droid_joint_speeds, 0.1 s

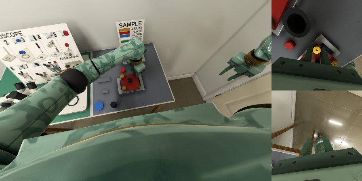R joints -21 59 36 108 109 -126 103, 301 -553 139, 1 0 -100, -87 -49 -1, 37. L joints 64 -7 -76 64 89 -110 -139, 461 -76 59, 0 1 -100, -88 -48 0, 25. Torso joints 344. Base. Camera 122 -12 575, 39 -8 -92, -19 -98 0

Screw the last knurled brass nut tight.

[0.01, 0.00, -0.01, -0.01, 0.00, 0.00, 0.00, 0.67, 0.00, 0.01, 0.00, 0.02, -0.02, 0.02, -1.39, 0.68, 0.000, 0.000, 0.000, 0.00]
